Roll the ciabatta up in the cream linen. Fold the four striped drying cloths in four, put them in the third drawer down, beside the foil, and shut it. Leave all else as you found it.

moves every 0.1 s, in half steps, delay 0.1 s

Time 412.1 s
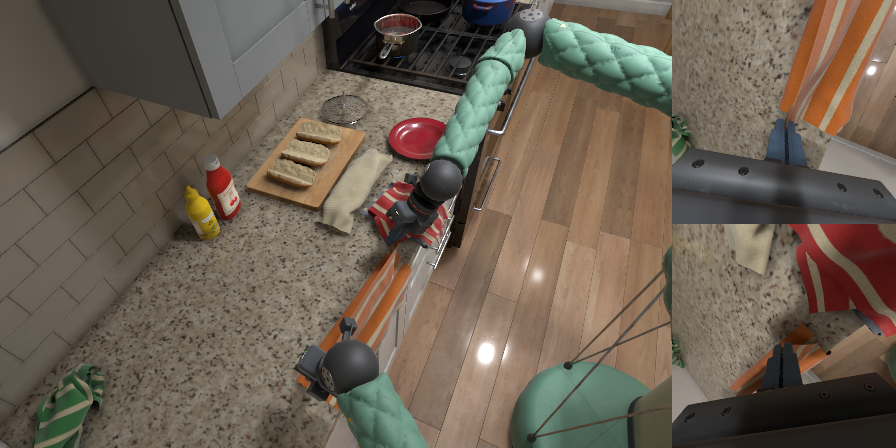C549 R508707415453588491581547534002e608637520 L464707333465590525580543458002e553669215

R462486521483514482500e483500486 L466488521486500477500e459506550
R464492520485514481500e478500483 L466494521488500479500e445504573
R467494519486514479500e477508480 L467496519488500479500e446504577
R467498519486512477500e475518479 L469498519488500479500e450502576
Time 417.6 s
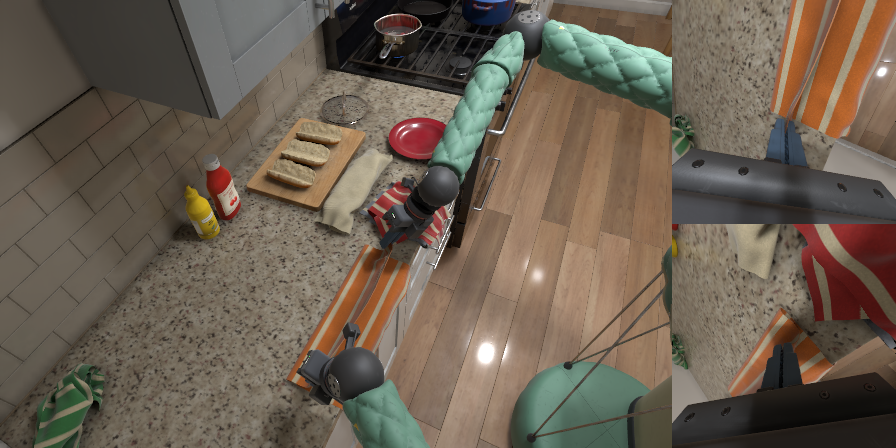C549 R509713414444583494574553542002e608639520 L467713331453582532573557462002e562670205

R534526486515488511500 L533522483510500522500
R535526484513488511500 L533524483512500521500
R534526486512488508500 L534522486510500520500
R533524488512490508500 L533520488509500518500
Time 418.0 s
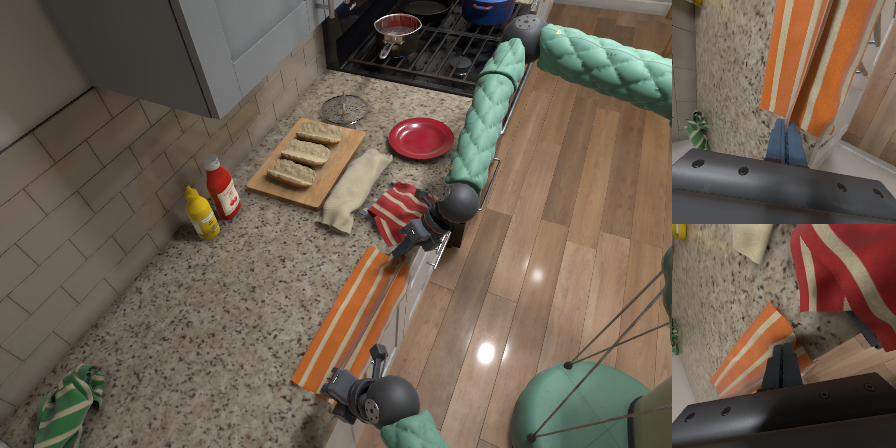C549 R516720410438579497566553553002e607642519 L474718327440571538563571467002e572670197

R531524487510492507500e488516490 L531522487508500515500
R525520489507494504500 L524516491505500510500
R517512493506496502500 L517510493504500508500
R511506497
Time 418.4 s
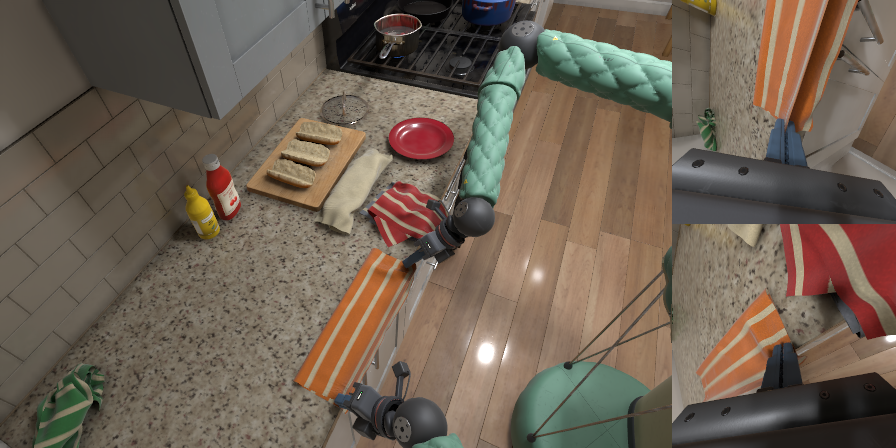C549 R522725407435576499560552561002e606644518 L479723325434563541555578471002e578669193

hold
hold
hold
hold
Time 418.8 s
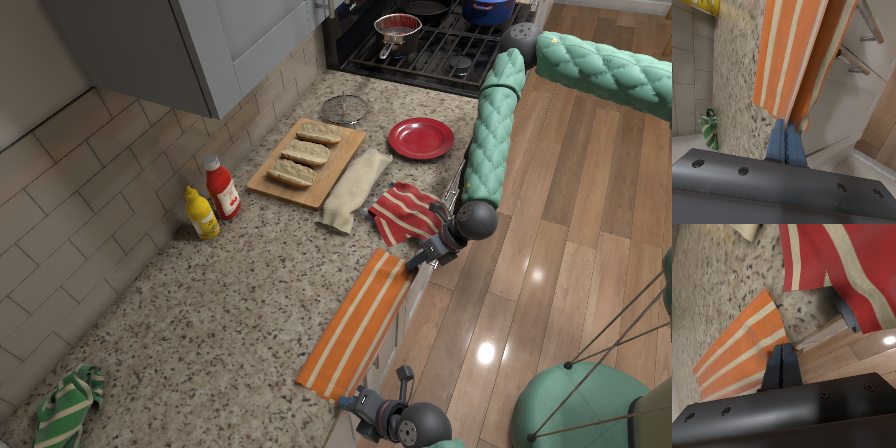C549 R523725407435576499560552561002e606644518 L480723324433562542555579471002e578669193

hold
L502498501
L500498500
hold
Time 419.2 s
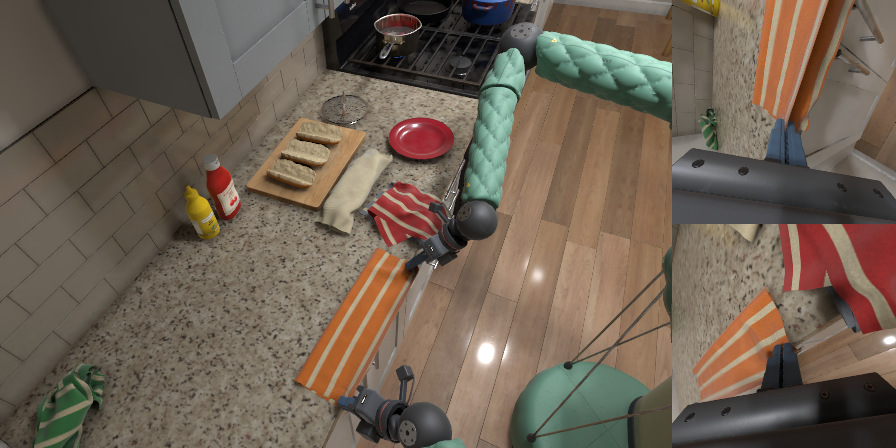C549 R523725407435576499560552561002e606644518 L480724324433562542555579471002e578669193

hold
hold
hold
hold
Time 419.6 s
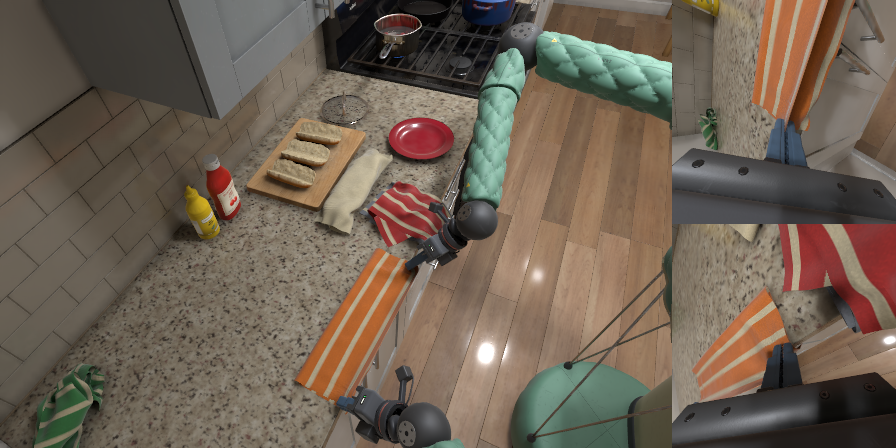C549 R523725407435576499560552561002e606644518 L479724324433562542555579471002e578669193

hold
R502498501499500502522 L504496501500500500522
hold
hold
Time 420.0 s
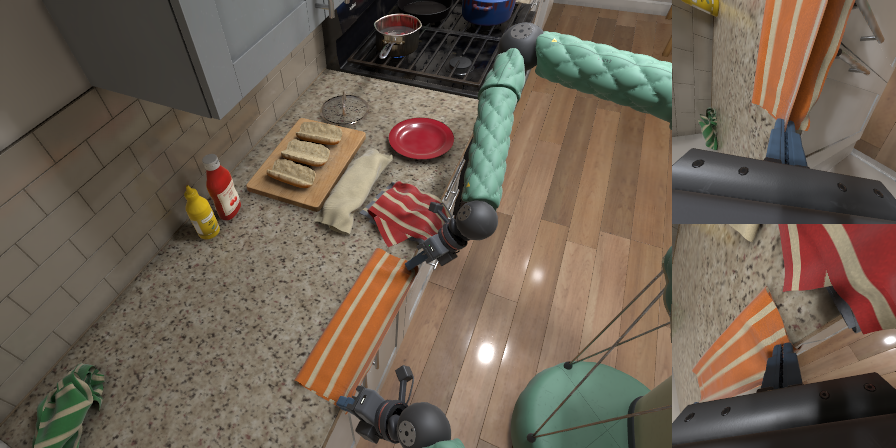C549 R523725407434576499559552561014e606644518 L480724324433562542555578471015e578669193

hold
hold
hold
hold
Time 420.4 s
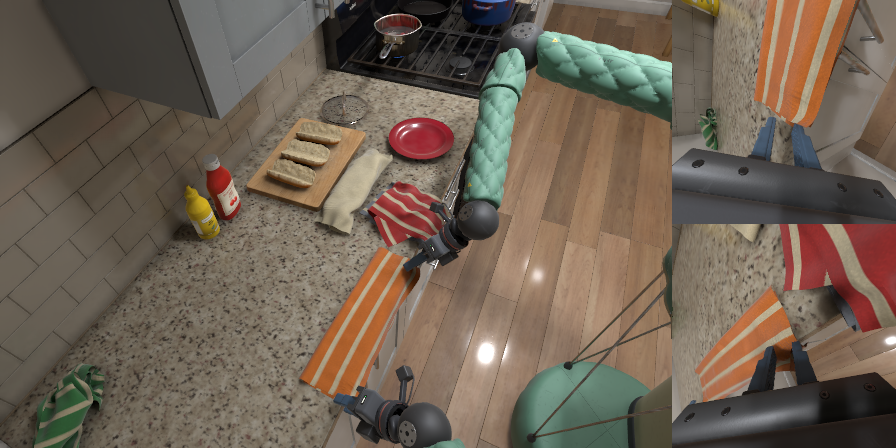C549 R523725407434576499559552561024e606644518 L480724324433562542555579471024e578669193

hold
hold
hold
hold
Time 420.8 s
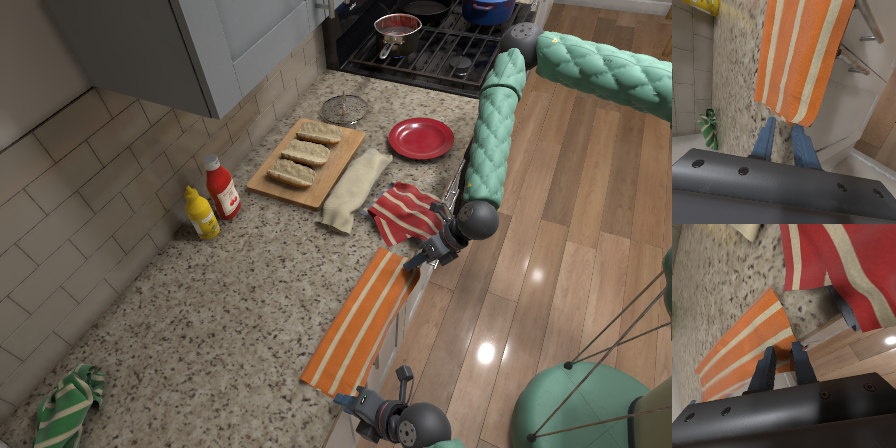C549 R523725407434576499559552561024e606644518 L480724324433562542555579471024e578669193

R515486505 L517482493
R530468505501500498500e508478509 L533468483
R537458503e508470509 L539462477
R535458501 L538464479
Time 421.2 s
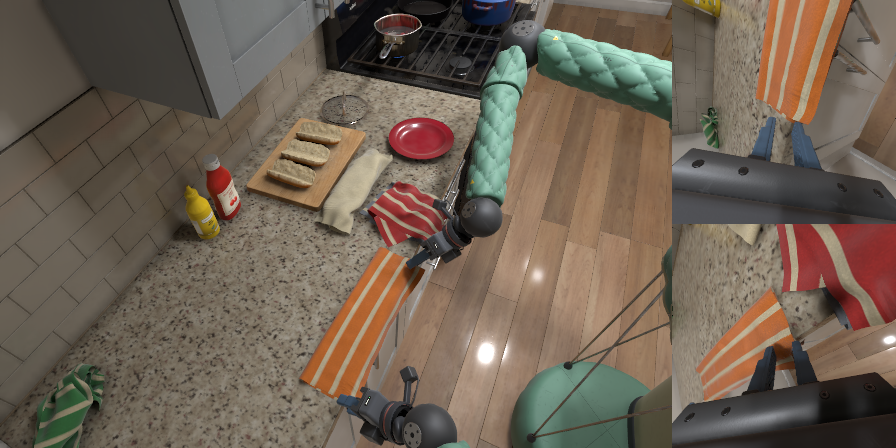C549 R526721408435576500560552561024e608640520 L484720322433562542555579471024e582664189

R523474501 L525476487
hold
hold
hold
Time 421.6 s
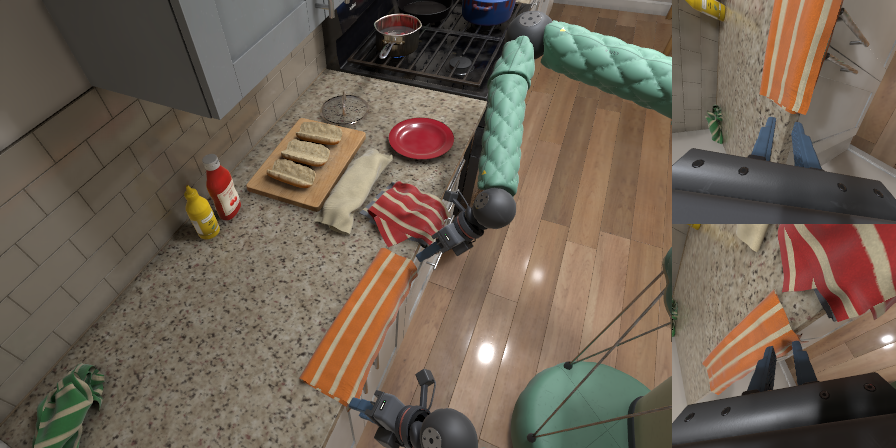C549 R530717408435576500560551561024e609639521 L488716319433562542555579471024e584662187

R504496501
hold
L506494500
R504496499
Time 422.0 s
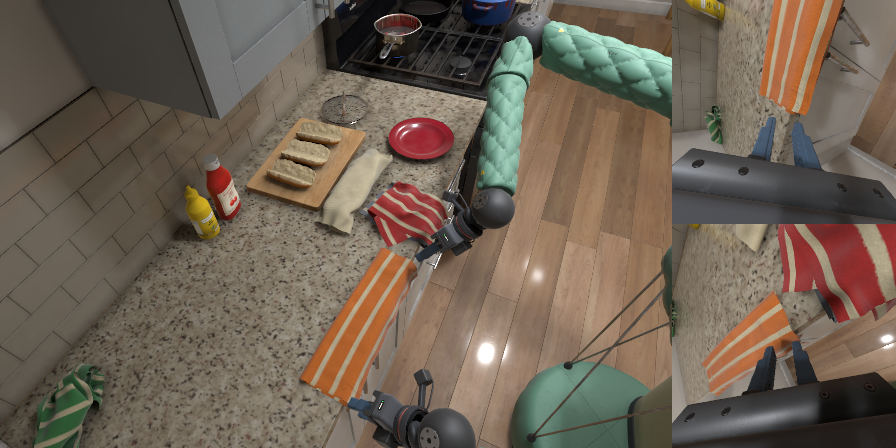C549 R530716408435576500560551561024e609639521 L487716319433562542555579471024e584662187

hold
R504498501
hold
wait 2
R496486494503494499510 L504496499499500502540
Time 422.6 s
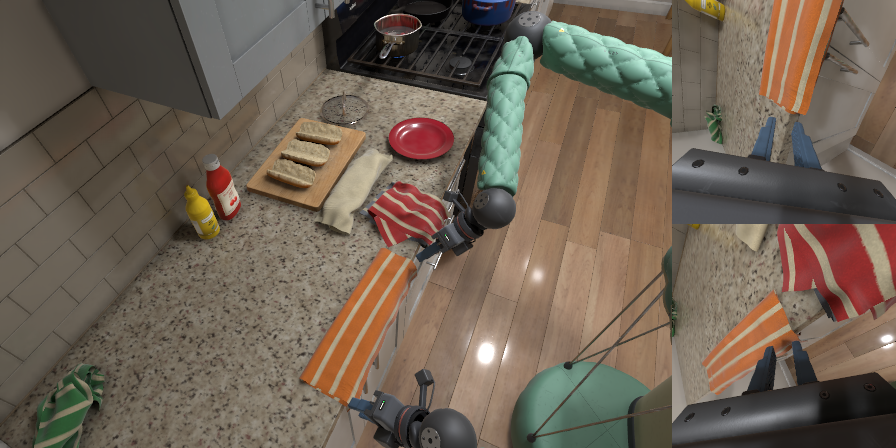C549 R530716408435576500560551561024e609639521 L488716319433562542555579471024e584662187

R488474486506488496500 L506496500501500504540
R479462474511480493500 L509496499502498507540
R473452466514474490500e464438463 L511496497504498508523
R469446461514472488500e460426456 L514496496503498509500
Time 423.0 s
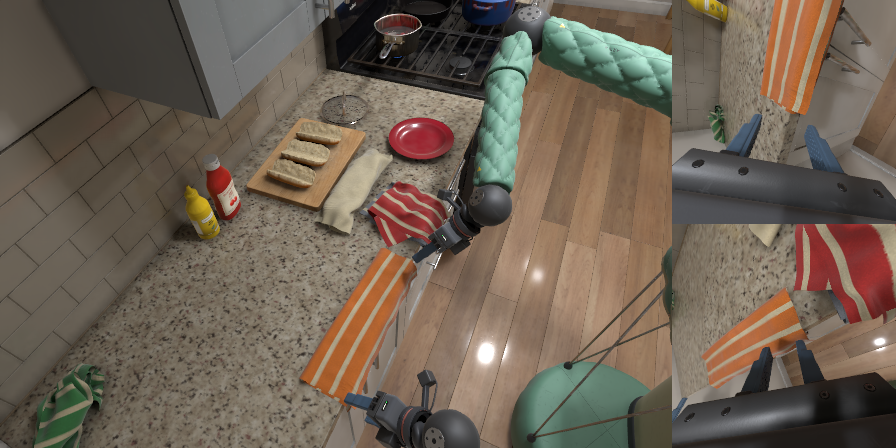C549 R526709402440580496553543573034e604629516 L489716319431558542552581473072e585661186

R465448459516470488500e460430454 L512496495503498509500
R465452459516468488500e461440450 L512498495503498509500
R463454459516468488500e462446448 L512498495503498509500
R465460459516470488500e463454446 L512500495503498509500
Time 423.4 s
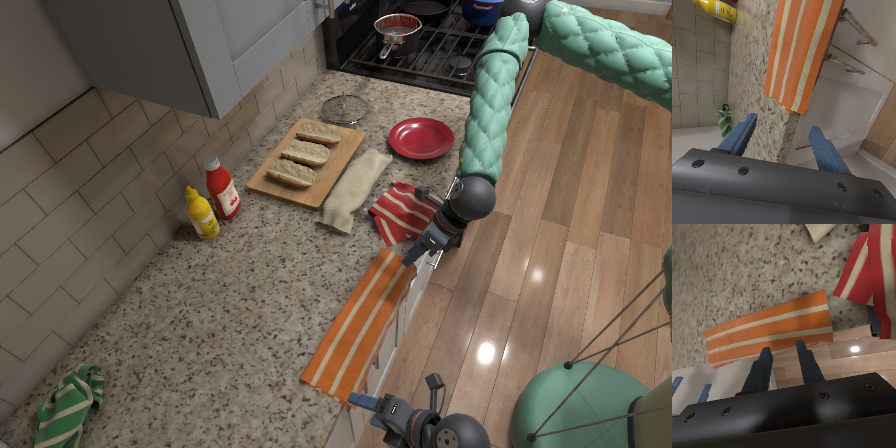C549 R518700395447585494539531587034e597614506 L491716319427553543547585475072e587660184

R465462457516470488500 L509498497503500509500
R463466457516468488500 L509500497503500509500
R463472459516468488500 L509500497505498510500
R463478459516470488500 L509502499505498510500
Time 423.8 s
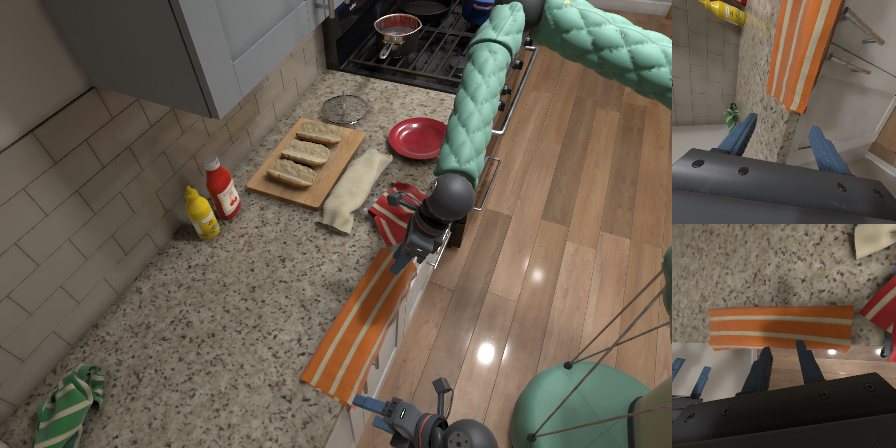C549 R509693385457590493520517597034e589606494 L492717318423547543541588478072e589660183

R463480459516470488500e459490437 L507500498503498509500
R461486458516468488500e458496434 L506500500503498509500
R458490459516468488500e458506434 L506500502503498509500
R459496457514466490500e461518439 L504504501505500510500
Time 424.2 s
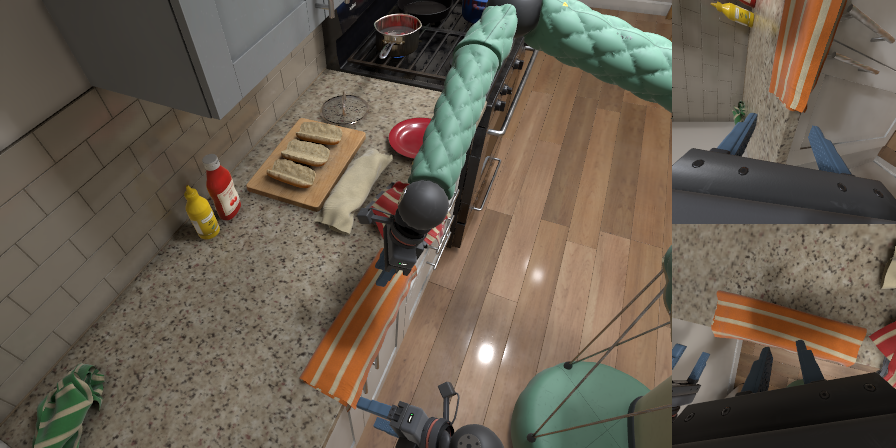C549 R500690376467594496497503600034e581603480 L493717317419540543535592481072e590662183

R461500458509466492500e463526444 L502502501505500510500
R462502456506466494500e465532447 L502502501505500510500
R458504455504464493500e463540444 L504502501505500512500
R459508457505464491500e465540440 L504504499505500510500
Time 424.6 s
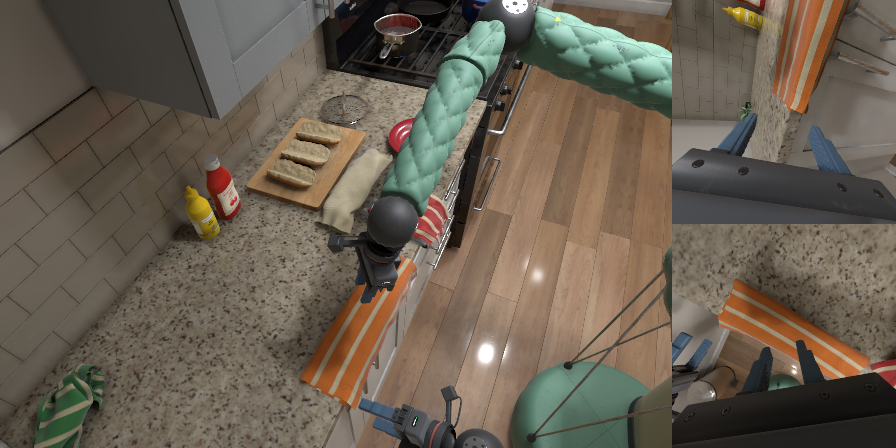C549 R491691366475597495471498596034e574608469 L493718317416532545528595485072e591664183

R460510456505464491500 L504504501505500510500
R458512453506464494500 L504504501505500510500
R460518456506464494500 L504506501505500510500
R457522457504464493500 L502506501505500510500
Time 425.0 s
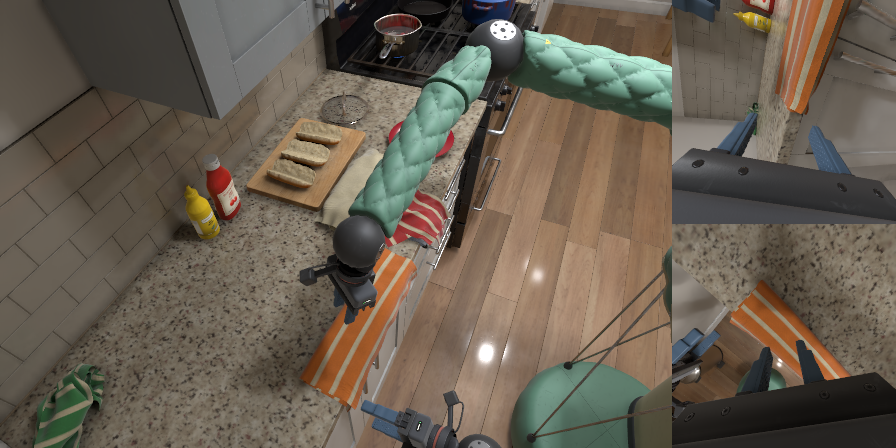C549 R481694356483598493446497584034e567616456 L493720317414524546521597489072e592667184

R508494507499504502500 L502496501500500500500
L500498500
hold
R501500496500500500500 L490510499
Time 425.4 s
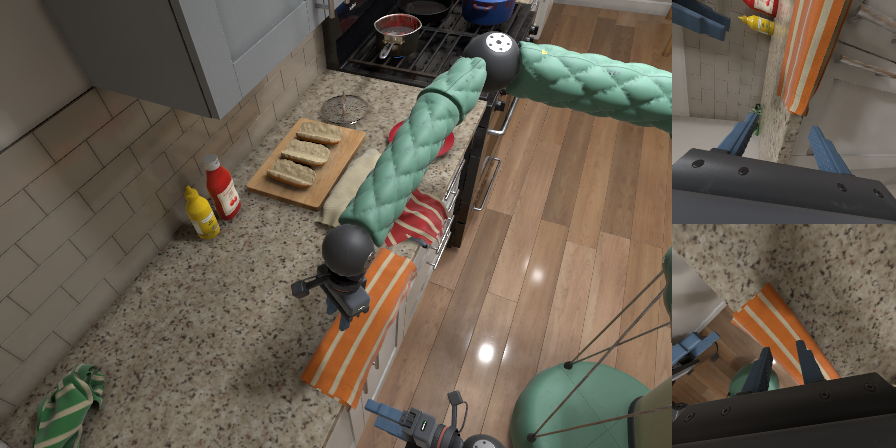C549 R481694356484598493444497583034e567616457 L495719317414523546520597489072e592666183

hold
L505496504
R503496505 L507490504 B500500501
R504496501 L502496501 B500500500
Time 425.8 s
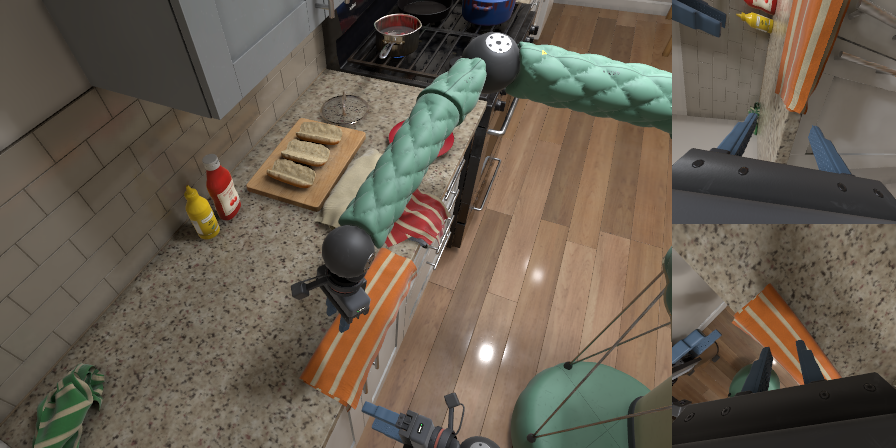C549 R480695355484598493444497583034e567617457 L494720317414524546521597489072e592667183

hold
hold
L502498501
hold
hold
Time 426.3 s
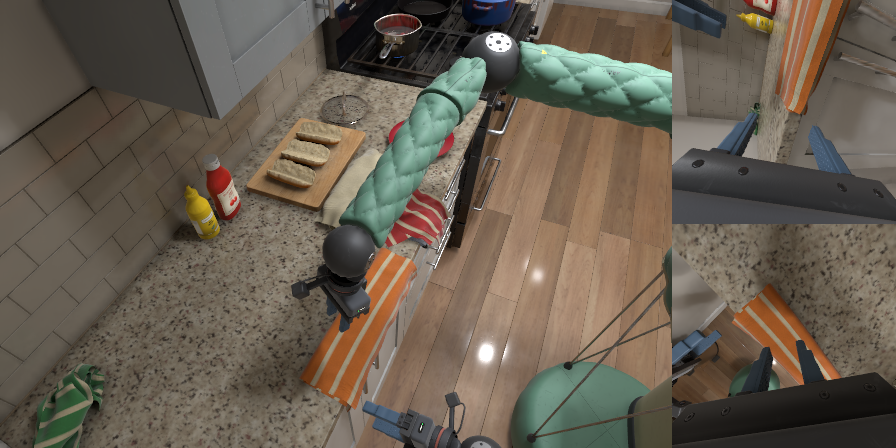C549 R480695355484598493444497583034e567616457 L494721317414524546521597489072e592667184

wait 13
L501498498
R503496499 L501496498
R504498499 L505492497
hold
